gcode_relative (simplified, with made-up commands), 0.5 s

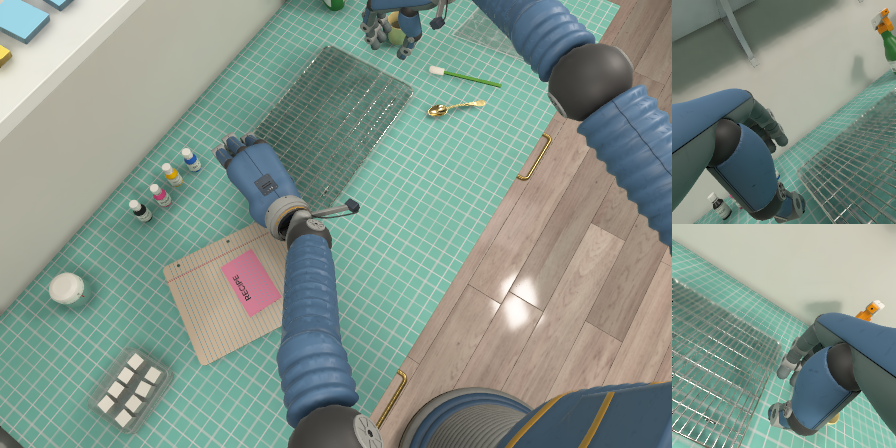R 892 -671 1056, 0 4 -100, 100 4 1, 46, tips 27 39 198, 37 111 199, 7 110 199, -22 112 194. L 943 -200 1061, 50 -16 -85, -81 27 -53, 90, tips 27 -17 198, 37 -133 200, 7 -133 200, -22 -134 194. Camera 454 110 2073, 25 -28 -93, -81 -58 -4

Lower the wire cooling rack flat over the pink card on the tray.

T1 G91 G1 X0.0 Y-1.1 Z-0.5 A0.0 B0.0 C0.0 S80.6
T1 M100 (thumb) -0.2 -39.0 2.2
T1 M100 (index) -8.2 46.8 1.6
T1 M100 (middle) 2.2 -37.7 -49.0
T1 M100 (ring) 2.0 -41.7 -36.7
T2 G91 G1 X0.1 Y-0.7 Z-0.2 A0.0 B0.0 C0.0 S90.4
